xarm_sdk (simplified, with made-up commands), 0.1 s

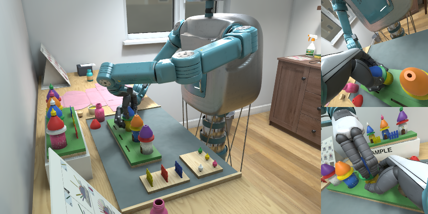R 495 81 61, 3 87 -50, 100 -3 0, 37, tips 18 20 124, 20 72 125, 5 71 124. L 490 85 109, -4 -2 -100, 71 70 -4, 38, tips 17 -19 124, 20 -70 125, 4 -74 126. Base. Camera 753 1012 520, -37 -85 -37, -92 40 -1
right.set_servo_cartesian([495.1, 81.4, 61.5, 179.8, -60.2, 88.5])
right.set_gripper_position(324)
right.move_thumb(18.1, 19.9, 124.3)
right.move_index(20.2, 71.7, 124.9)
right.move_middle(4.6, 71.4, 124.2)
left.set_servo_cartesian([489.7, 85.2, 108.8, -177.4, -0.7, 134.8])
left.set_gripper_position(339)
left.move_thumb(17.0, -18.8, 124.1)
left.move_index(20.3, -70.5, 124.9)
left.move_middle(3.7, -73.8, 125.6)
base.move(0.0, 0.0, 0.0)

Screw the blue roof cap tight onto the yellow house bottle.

right.set_servo_cartesian([495.1, 81.9, 61.1, 179.8, -60.2, 89.1])
right.set_gripper_position(192)
right.move_thumb(16.5, 53.9, 113.2)
right.move_index(19.8, 52.3, 119.9)
right.move_middle(5.2, 63.7, 122.4)
left.set_servo_cartesian([489.9, 84.4, 107.8, -177.4, -0.7, 131.8])
left.set_gripper_position(177)
left.move_thumb(11.0, -50.8, 114.1)
left.move_index(20.3, -52.5, 119.9)
left.move_middle(4.8, -61.4, 121.4)
